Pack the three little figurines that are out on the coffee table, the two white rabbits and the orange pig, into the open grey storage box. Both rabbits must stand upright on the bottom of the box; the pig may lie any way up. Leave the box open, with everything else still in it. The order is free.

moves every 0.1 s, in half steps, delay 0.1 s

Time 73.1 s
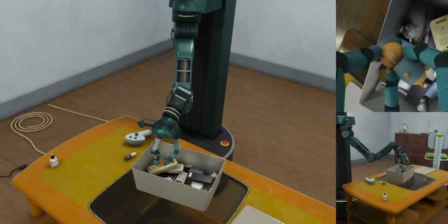C530 R498686490485594470553533578026t500476652i521512652m487508652e519672578

R601494513498470502500i494493497m504494497
R599496513498470502500i494493497m504494497
R587496512496474502500i494493497m504494497
R579498512496476500500i494493497m504494497
R566500509498480500500i494493497m504494497
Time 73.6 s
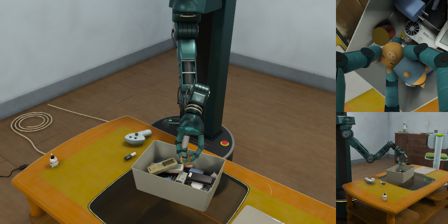C530 R522685493492593464531537588026t500476652i521512652m487508652e527676582

R556504506498482500500i494493497m504494497
R536512504498486500500i494493497m504494497
R520518503498490500500i494493497m504494497
R508516501i494493497m504494497
Ri495493497m504494497
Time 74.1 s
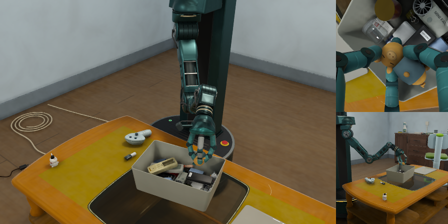C530 R533688495497592462519538590026t500476652i521512652m487508652e531679586

R500500500i495493497m504494497
Ri494493497m504494497
R500500500i494493497m504494497
R500516500i495493497m504494497
R500534500i495493497m504494497
R500548502i495493497m504494497
R500550502i495493497m504494497
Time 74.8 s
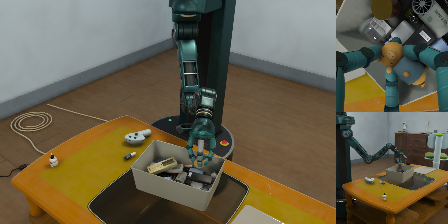C530 R533693494497592462519538590026t500476652i521512652m487508652e530681589

R500544502i494493497m504494498
R500538500i494493497m504494498
R500528500500500500500i495493497m504494497
R500524502i495493497m504494497
Ri495493497m504494497
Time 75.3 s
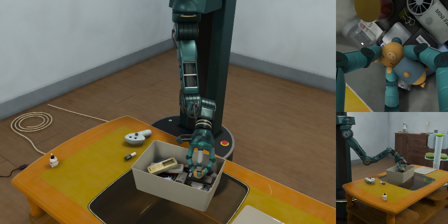C530 R533703495497592462520538590026t500476652i521512652m487508652e530684592

R500504500i495493497m504494497
Ri495493497m504494497
Ri495493497m504494497
Ri495493497m504494497
R500502500i495493497m504494497
R502506498502500500500i495493497m504494497
R502510498i495493497m504494497
